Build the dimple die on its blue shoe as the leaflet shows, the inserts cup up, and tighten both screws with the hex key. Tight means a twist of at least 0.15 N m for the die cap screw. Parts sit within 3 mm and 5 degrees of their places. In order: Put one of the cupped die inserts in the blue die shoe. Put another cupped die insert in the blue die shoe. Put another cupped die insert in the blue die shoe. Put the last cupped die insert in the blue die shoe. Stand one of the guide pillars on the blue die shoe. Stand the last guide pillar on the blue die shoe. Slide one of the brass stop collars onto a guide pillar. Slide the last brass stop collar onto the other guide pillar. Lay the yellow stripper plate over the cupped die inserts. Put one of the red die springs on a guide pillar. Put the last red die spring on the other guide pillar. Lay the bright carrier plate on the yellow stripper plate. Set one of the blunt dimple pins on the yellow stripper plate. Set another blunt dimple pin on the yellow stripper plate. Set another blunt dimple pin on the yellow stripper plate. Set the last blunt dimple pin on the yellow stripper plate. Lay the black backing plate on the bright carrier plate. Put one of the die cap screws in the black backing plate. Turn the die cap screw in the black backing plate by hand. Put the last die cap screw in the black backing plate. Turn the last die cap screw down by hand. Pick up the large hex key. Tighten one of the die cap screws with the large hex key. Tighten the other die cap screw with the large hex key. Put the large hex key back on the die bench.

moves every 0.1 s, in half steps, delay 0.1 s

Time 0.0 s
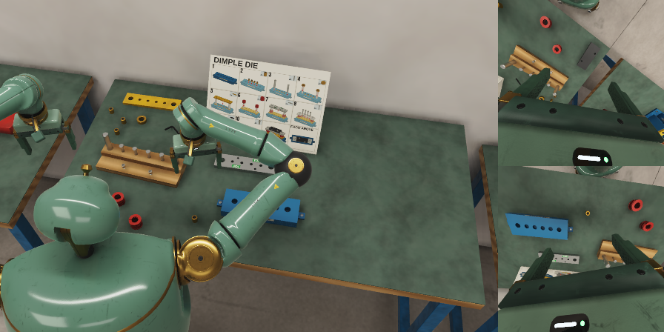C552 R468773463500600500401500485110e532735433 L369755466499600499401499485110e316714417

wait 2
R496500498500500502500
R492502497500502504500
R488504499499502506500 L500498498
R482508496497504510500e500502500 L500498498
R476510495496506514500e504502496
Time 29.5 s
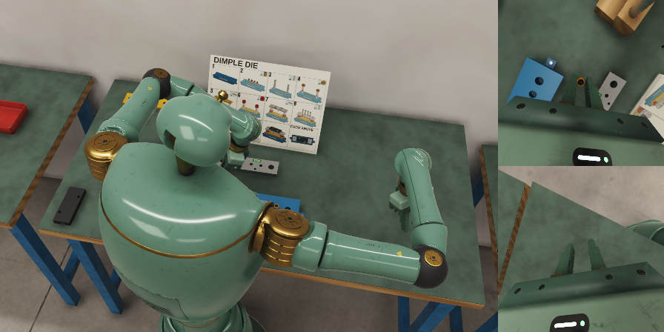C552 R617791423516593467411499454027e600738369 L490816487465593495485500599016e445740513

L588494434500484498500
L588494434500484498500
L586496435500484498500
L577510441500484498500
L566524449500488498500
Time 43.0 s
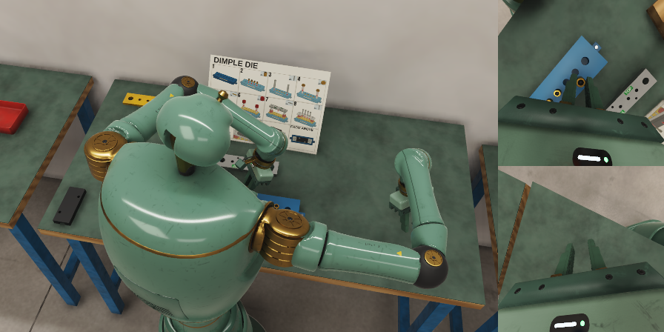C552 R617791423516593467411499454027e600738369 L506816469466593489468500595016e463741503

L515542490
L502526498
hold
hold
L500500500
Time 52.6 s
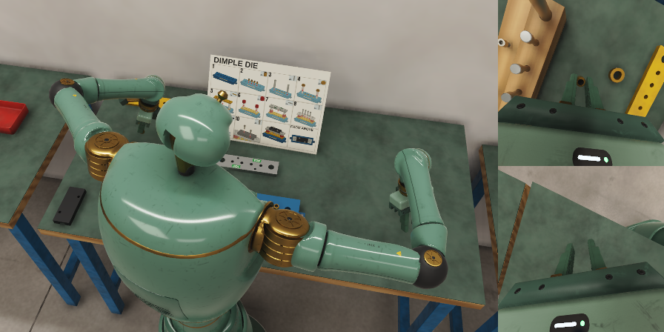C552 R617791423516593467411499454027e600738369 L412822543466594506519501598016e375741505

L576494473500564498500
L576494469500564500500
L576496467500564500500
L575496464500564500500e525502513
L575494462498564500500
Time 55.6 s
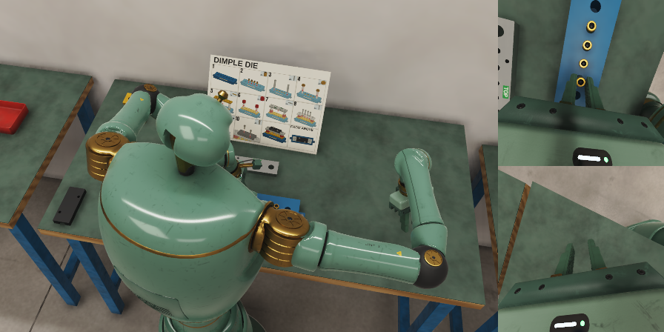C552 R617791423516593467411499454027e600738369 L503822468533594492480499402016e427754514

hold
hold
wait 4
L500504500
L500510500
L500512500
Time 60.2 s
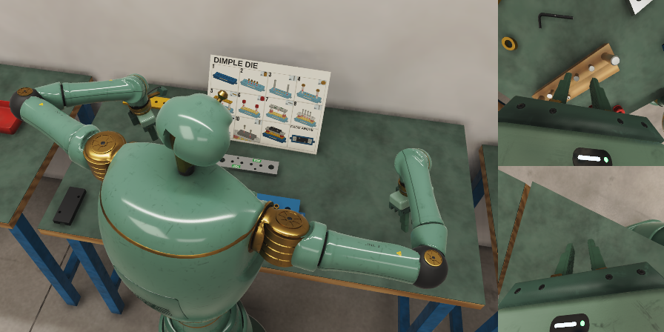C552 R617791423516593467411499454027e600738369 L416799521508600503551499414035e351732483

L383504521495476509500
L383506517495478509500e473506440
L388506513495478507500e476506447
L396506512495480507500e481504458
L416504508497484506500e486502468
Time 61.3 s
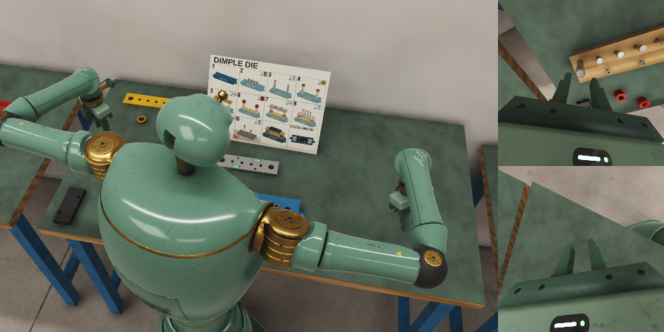C552 R617791423516593467411499454027e600738369 L382801526500600500570500428035e343733466

hold
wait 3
L498524500
L498548502
L500558502
L500558500
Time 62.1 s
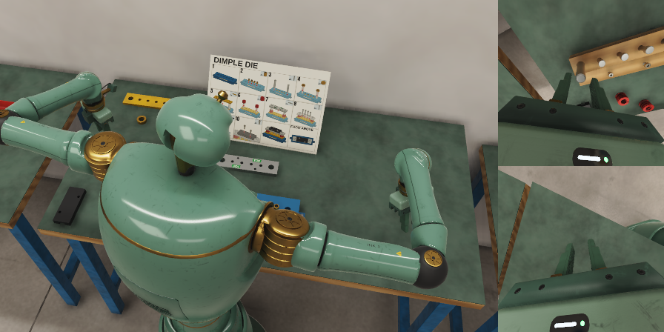C552 R617791423516593467411499454027e600738369 L382811526500600499570500428035e344733468

L500554498
L498544498
L500524500
L500508500
hold
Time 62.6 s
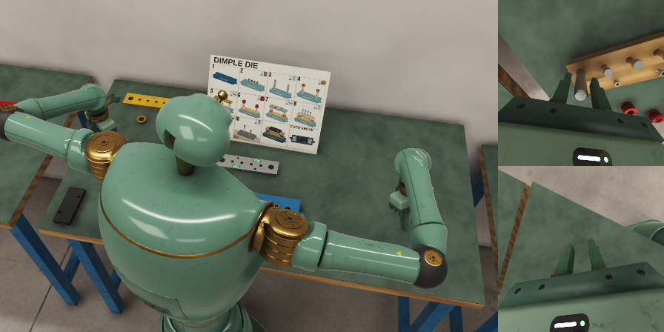C552 R617791423516593467411499454027e600738369 L382819526500600499570500428035e345733471

L498498498500500500464
hold
L500500500
hold
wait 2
L500476500
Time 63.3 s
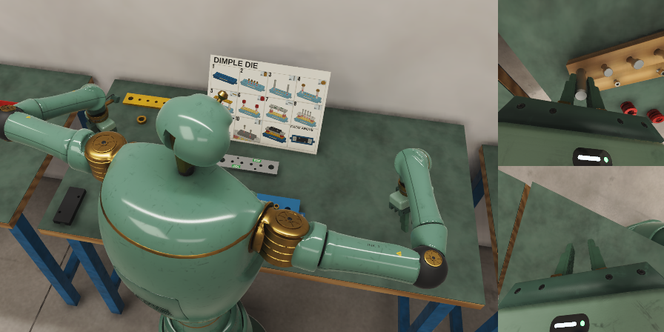C552 R617791423516593467411499454027e600738369 L382818526500600499570500428019e345733471

L500454500
L502436498
L508430497e494502483
L534428488e497502492
L561434477500498500500e502500504
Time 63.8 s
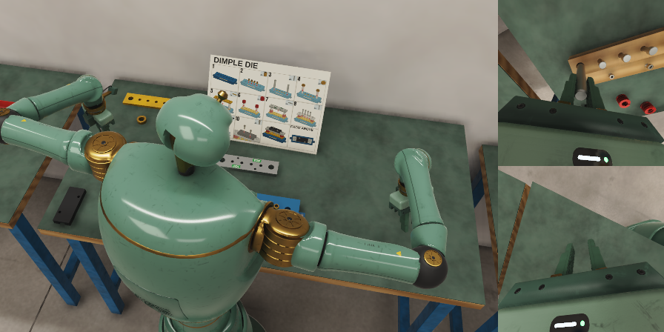C552 R617791423516593467411499454027e600738369 L384805525500600500570500428019e343733467

L584444467
L595456463
L599462461
L599464459500498500500
L599466459
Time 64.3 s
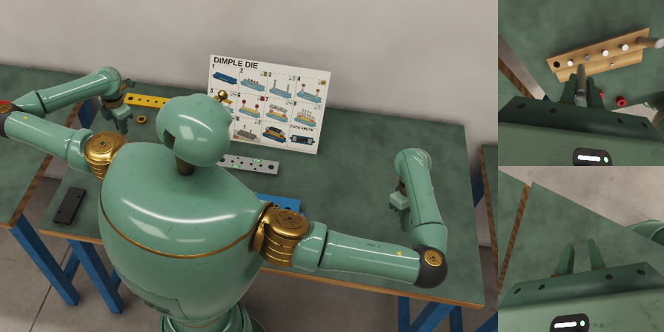C552 R617791423516593467411499454027e600738369 L406792516499600500571500429019e347731476

L600468457
L601472459498498498500
L601476459
L603478460e577480585
L604480458e589474583
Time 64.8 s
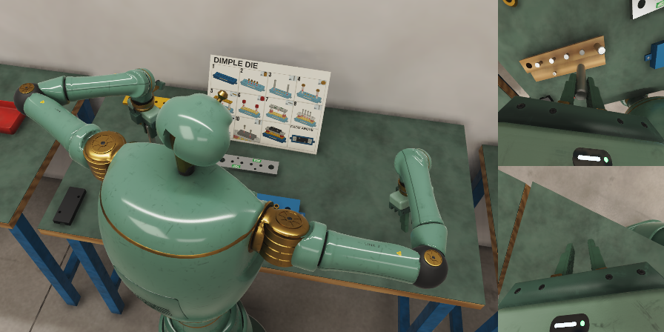C552 R617791423516593467411499454027e600738369 L432786505500600500572500430019e363729497

L604484458500498500500e599476580
L604490456e610480573
L604496458e620478562
L603498460
L604504458500498498500
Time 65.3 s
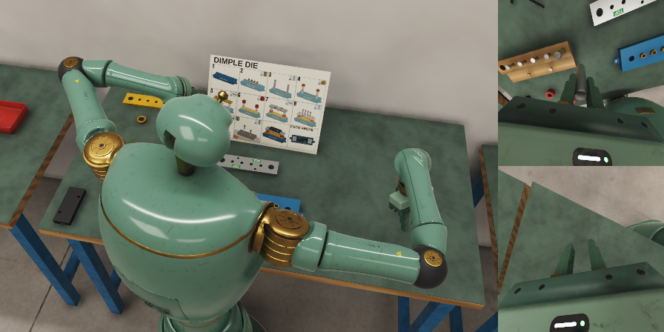C552 R617791423516593467411499454027e600737369 L459783494499600500572501431019e393723514

L602512455
L603514460500498498500
L601518459
L601522459498498498500
L601524459
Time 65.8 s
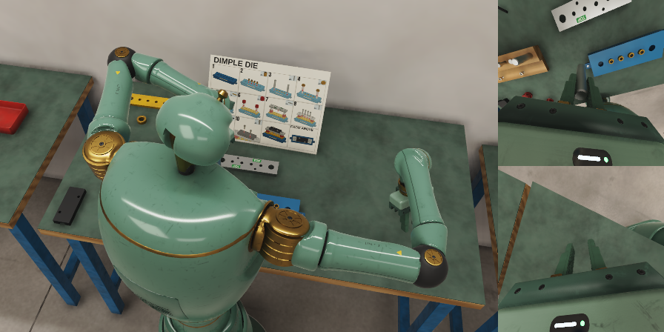C552 R617791423516593467411499454027e600737369 L485787483499600500573501432019e425723518

L599528459500498498500
L599530459
L599534459500498498500
L597536461
L597538463500498498500
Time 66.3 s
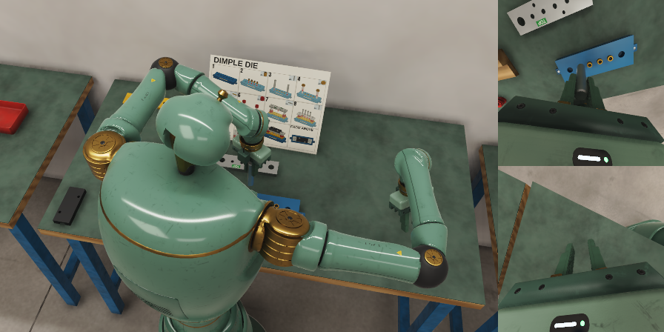C552 R617791423516593467411499454027e600737369 L514797471499600500575501433019e453730509

L595540463
L591538464
L580538467500498498500
L553538478
L525536491
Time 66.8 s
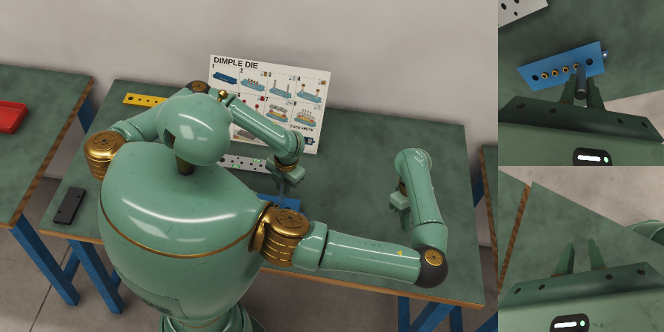C552 R618791423516593467411499454027e600737369 L534806462499600499576501435019e471739495

L508522499
hold
L500500500
hold
hold
hold
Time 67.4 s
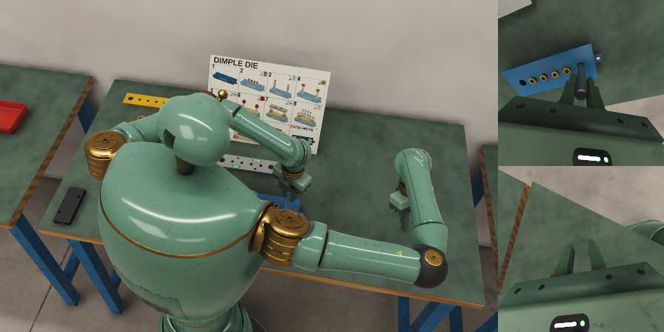C552 R617791423516593467411499454027e600737369 L536810462500600499576500435019e472741494

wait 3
L498504500
L498510500502500498500
L500512500
L500510498
L500508500
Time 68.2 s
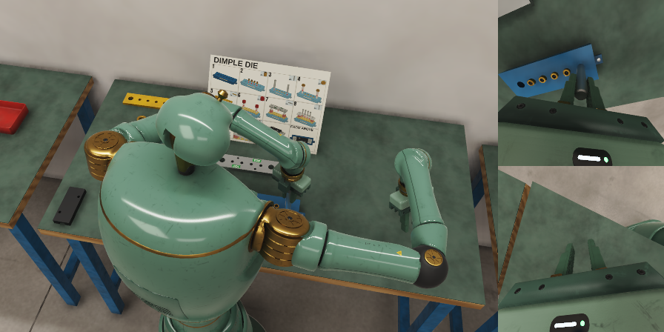C552 R617791423516593467411499454027e600737369 L536813462500600500576500435019e472743494

L500510500
hold
hold
hold
L500506500
L500516500
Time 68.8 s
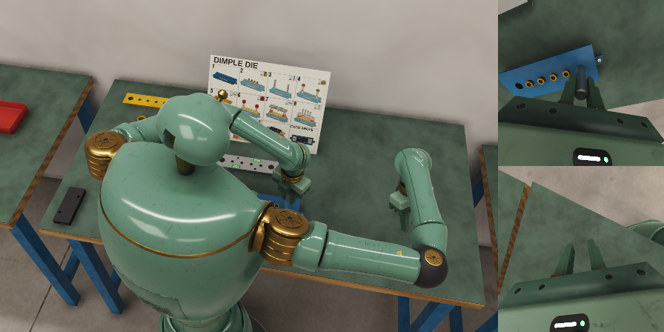C552 R617791423516593467411499454027e600737369 L536815462500600500576500435019e472744494

L500518500
L500512500
hold
hold
hold
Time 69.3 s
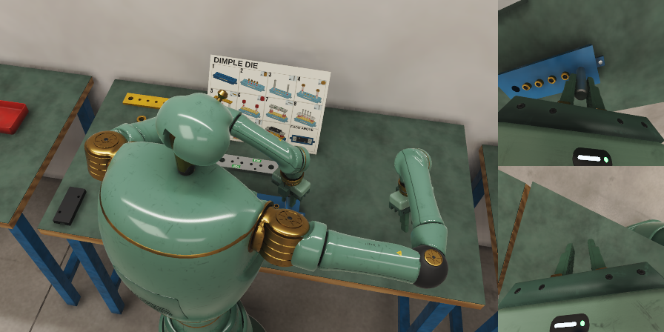C552 R617791423516593467411499454027e600737369 L536818462500600500576500435019e472746493

L500502500500500500510
L498500500
hold
hold
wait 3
L500470500
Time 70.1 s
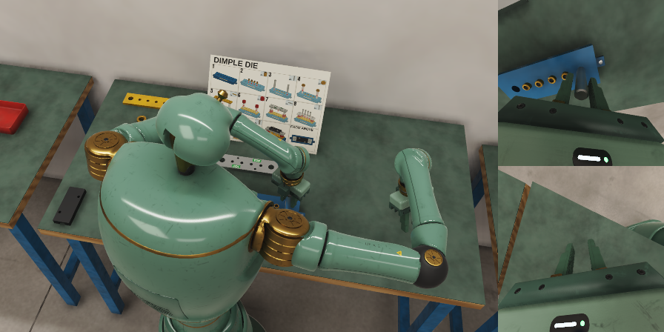C552 R617791423516593467411499454027e600737369 L536818462500600500576500435029e472746493

L500440500
L496420502
L485418506500500500507
L455438521500498500500
L425464536500496500500
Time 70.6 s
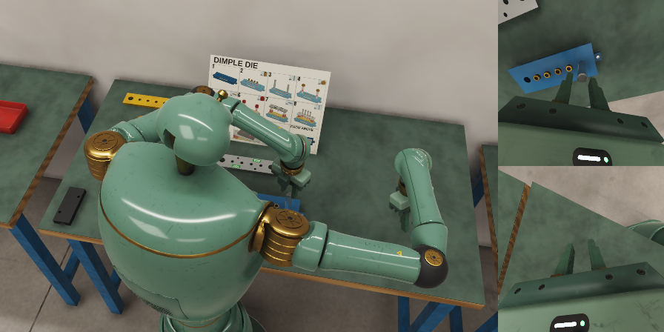C552 R618791423516593467411499454027e600737369 L532801464501600501576500435036e468735499

L408486544500496502500
L402498545500496502500
L402504545500494502500
L402504547500494502500
L402504547498494502500
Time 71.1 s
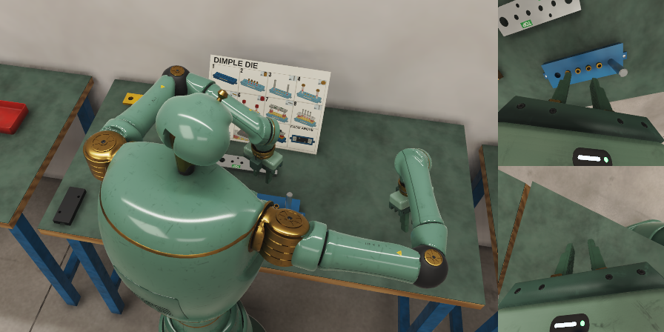C552 R617791423516593467411499454027e600737369 L508799476501600501579500439036e446732513

L400504547498494502500
L400504545500494502500
L402504545
L402504547500496502500
L400504547500494502500
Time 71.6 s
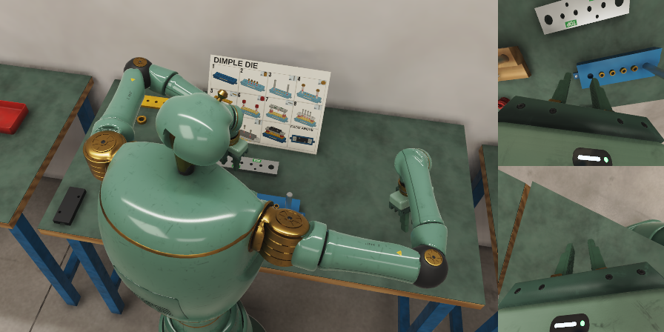C552 R617791423516593467411499454027e600737369 L485800487501600500581499442036e417732518

L400504547500494502500
L402504545500494502500
L402504545500494502500
L402504545500494502500
L406504544500496502500
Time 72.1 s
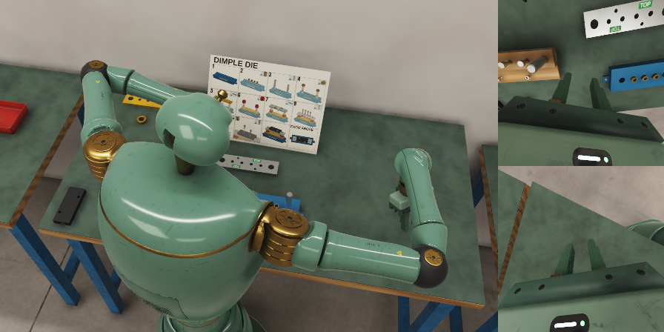C552 R617791423516593467411499454027e600737369 L460801500501600500584499446036e386733512

L415504540500496502500
L432502530
L453502521500498502500
L475500511
hold
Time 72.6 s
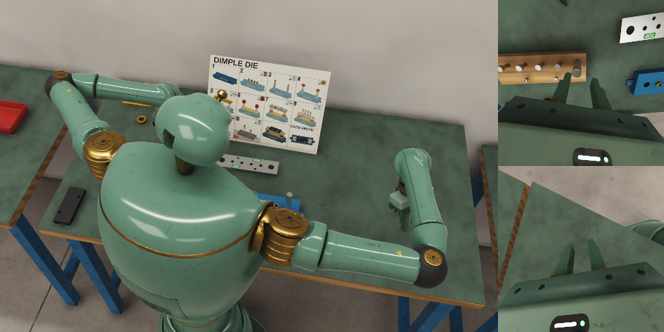C552 R617791423516593467411499454027e600737369 L443801508500600499586499448036e371733503

hold
hold
hold
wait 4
L500524500
L500548500
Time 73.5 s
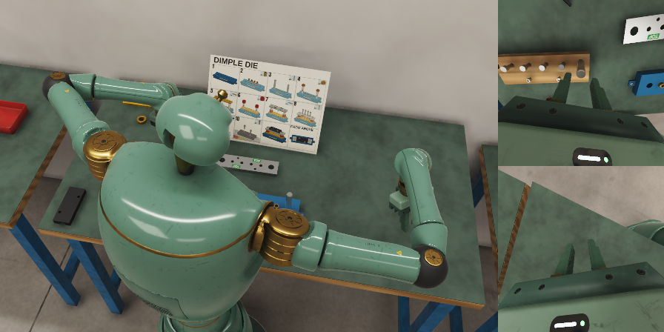C552 R617791423516593467411499454027e600737369 L442803509500600499586500449036e371733504

L500558500
L500556498
L500552498
L498544500
L498526500
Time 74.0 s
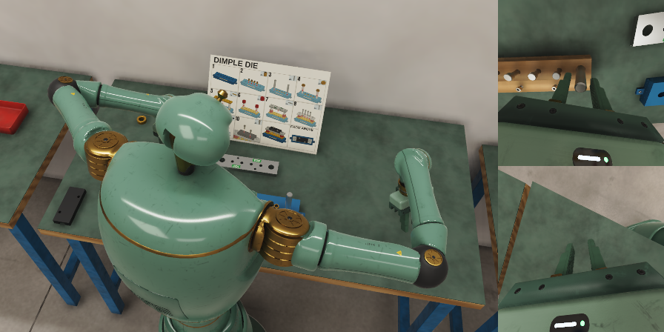C552 R617791423516593467411499454027e600737369 L442816508500600499586500449036e373740504

hold
hold
L500498500502498500464
hold
L500500498500500500500
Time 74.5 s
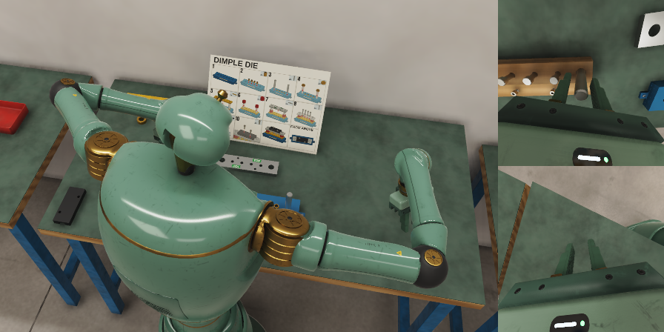C552 R617791423516593467411499454027e600737369 L442818509500600500586500449019e373740504

hold
hold
hold
L500478500
L500454500
L502438500
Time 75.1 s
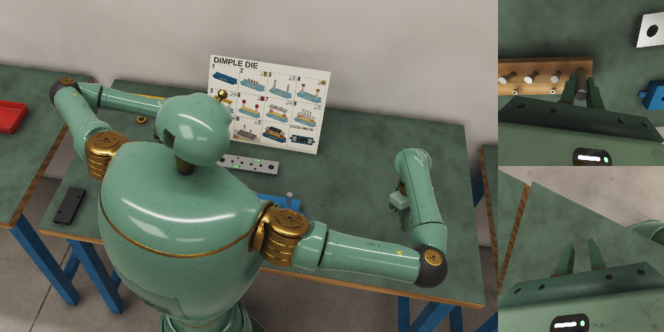C552 R617791423516593467411499454027e600737369 L442814509500600500586500449019e373738504

L507436495
L531442477500498500500
L557454458e550476536
L577474444500498500500
L584490439500496500500
